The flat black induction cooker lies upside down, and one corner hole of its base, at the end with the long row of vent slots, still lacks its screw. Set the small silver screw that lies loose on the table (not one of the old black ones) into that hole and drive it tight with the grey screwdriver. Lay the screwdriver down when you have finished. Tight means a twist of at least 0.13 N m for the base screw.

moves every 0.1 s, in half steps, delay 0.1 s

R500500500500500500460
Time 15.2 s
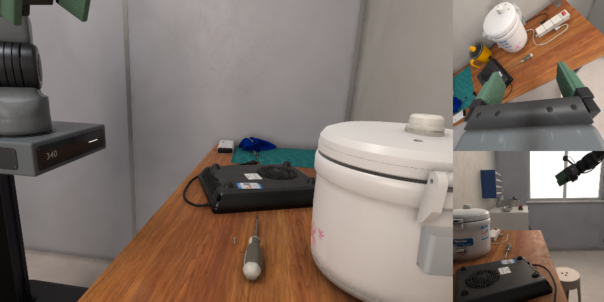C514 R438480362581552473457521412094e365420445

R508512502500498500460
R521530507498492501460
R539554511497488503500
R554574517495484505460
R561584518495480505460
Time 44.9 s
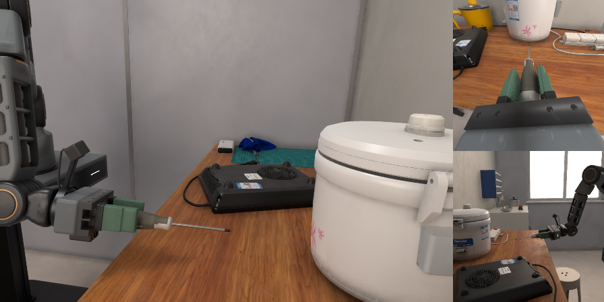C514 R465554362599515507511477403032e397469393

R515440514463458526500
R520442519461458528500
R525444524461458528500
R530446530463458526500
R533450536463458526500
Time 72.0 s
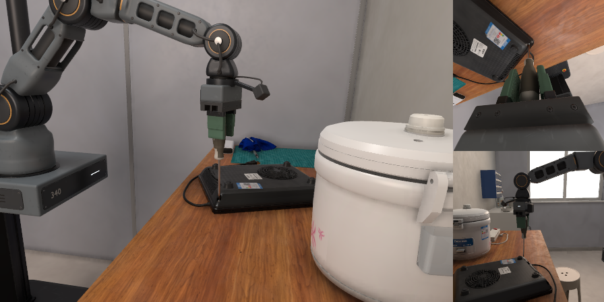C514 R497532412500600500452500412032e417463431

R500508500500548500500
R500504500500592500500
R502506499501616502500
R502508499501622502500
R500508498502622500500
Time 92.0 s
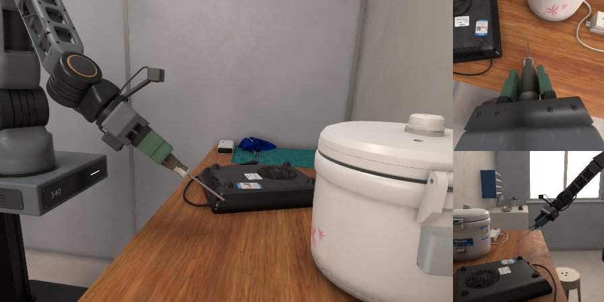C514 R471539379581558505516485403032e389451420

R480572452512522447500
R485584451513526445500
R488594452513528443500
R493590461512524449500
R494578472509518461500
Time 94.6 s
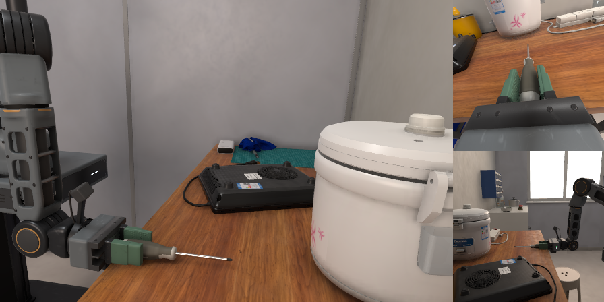C514 R467573365599503485485500401032e409488385

hold
hold
hold
hold
hold
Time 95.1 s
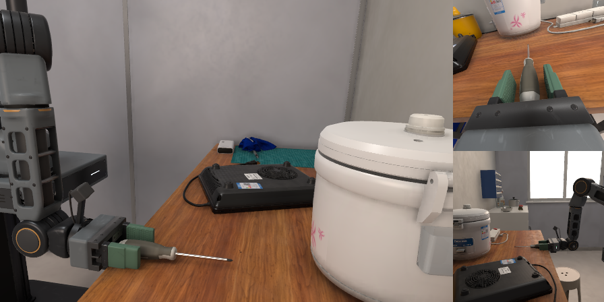C514 R467573365599503485485500401052e409488385

R498488501
R494470501
R491454502499500504500
R489444502500500508500
R489444502502500517500
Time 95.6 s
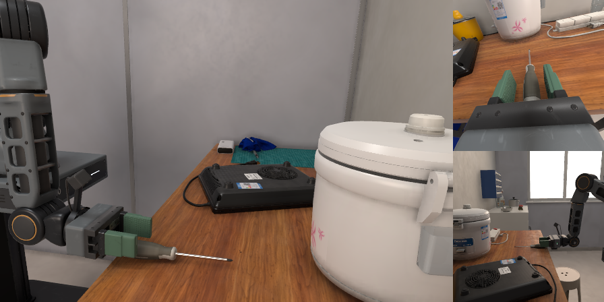C514 R465564365599505485485500401052e406479389

R489452502504500526500
R491460502505498532500
R491462502506498534500
R489464502506500534500
R489462502504500534500
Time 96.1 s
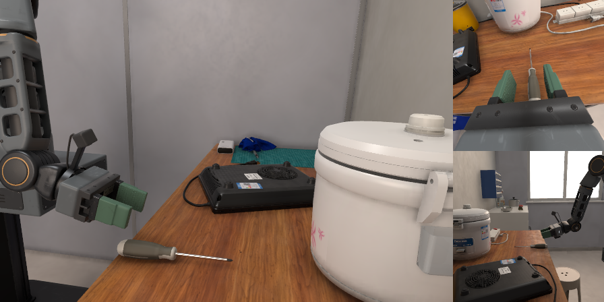C514 R462554366593533486485500401052e395461403

R489462502505500532500
R489464502505500530500
R491470502504500526500
R494476501502500519500
R496486499501500513500
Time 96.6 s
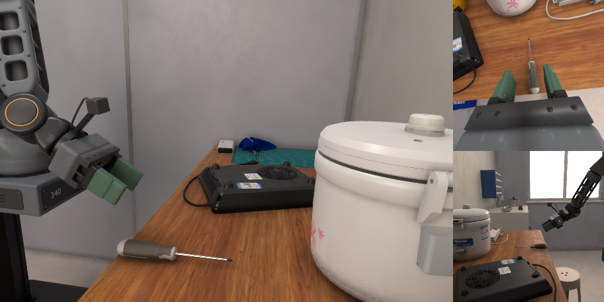C514 R460545366582555487485500401052e387452415

hold
hold
hold
hold
hold
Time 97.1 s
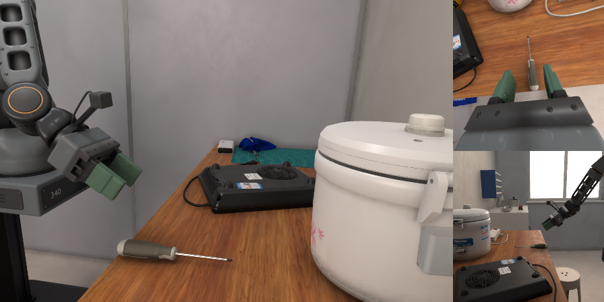C514 R460545366581558488485500401052e387451416

hold
hold
hold
hold
hold
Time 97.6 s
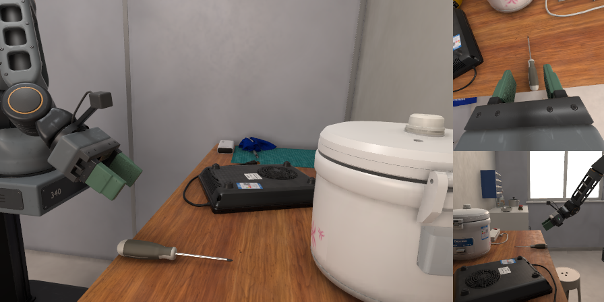C514 R460545366581558488485500401052e387452416

done
